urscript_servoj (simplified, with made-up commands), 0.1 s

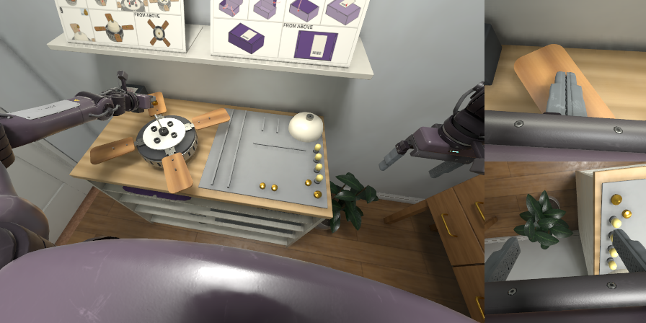R joints 146 61 -145 110 -79 21 129, 433 -357 1093, 0 0 -100, 0 100 0, 110. L joints 78 63 -110 62 -4 5 -82, 708 514 967, 83 -3 -56, -3 -100 0, 0. Torso joints 798. Base. Head 10 57. Camera 124 12 1496, 53 10 -84, 18 -98 0
right: servoj([2.5438, 1.0667, -2.5311, 1.9255, -1.3739, 0.3639, 2.2519])
right: rq_move(0)
left: servoj([1.3680, 1.0963, -1.9188, 1.0739, -0.0660, 0.0862, -1.4375])
left: rq_move(255)
set_torso([0.798])
set_base([0.000, 0.000, 0.0000])
set_head([0.1796, 0.9945])

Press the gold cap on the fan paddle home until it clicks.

right: servoj([2.5376, 1.0591, -2.5290, 1.9196, -1.3704, 0.3674, 2.2529])
left: servoj([1.3461, 1.0744, -1.9205, 1.0437, -0.0574, 0.0953, -1.4314])
left: rq_move(243)
set_base([0.000, 0.000, 0.0001])
